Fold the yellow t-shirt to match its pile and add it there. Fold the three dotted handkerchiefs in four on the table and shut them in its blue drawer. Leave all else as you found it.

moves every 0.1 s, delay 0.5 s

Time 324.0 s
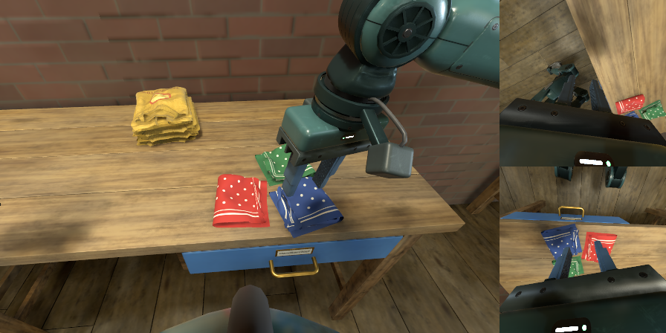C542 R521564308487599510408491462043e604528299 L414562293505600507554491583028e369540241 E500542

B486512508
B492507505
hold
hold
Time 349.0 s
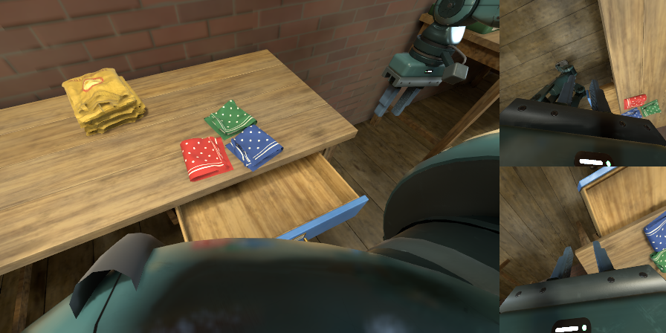C552 R581590357485599495404485478039e620522292 L396559251501600509514491599028e376537182 E475552

R473504494499492502500e496518511
R473502495500492502500e494516512
R474500496500492501500e494515512
R476498496501491500500e493512514
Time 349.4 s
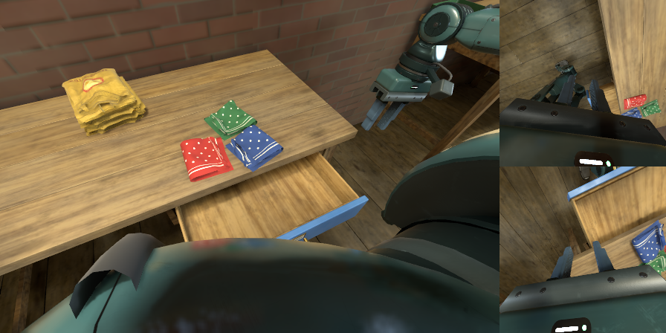C552 R572595352479597490407477471039e621534294 L396559251501600509514491599028e376537181 E475552

R477497497501491500500e492507513 Le500500499
R479496498502492499500e492506513
R481495498502493499500e492504513
R483495498502493499500e492501512
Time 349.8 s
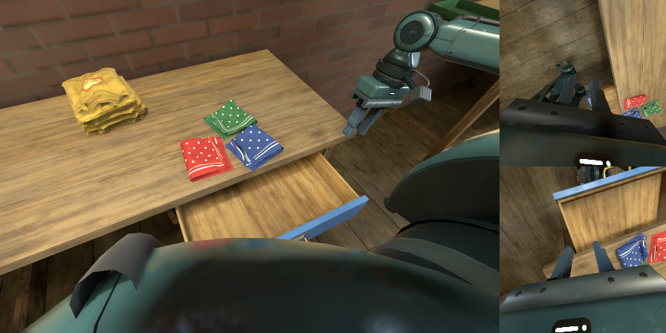C552 R560597349478597486412474460039e619541299 L396559251501600509514491599028e376537181 E475552

R485495499502494499500
R487495499502495499500
R489496500502495499500
R492496500502496498500e495498507
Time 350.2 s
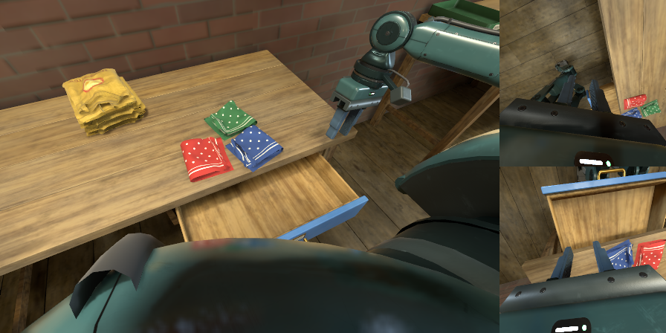C552 R549595348481597486418477448039e615544305 L396559251501600509514491599028e376537181 E475552

R494497500501497498500e496495506
R495497500501498499500e497498504
R497498500
R499499500500499500500
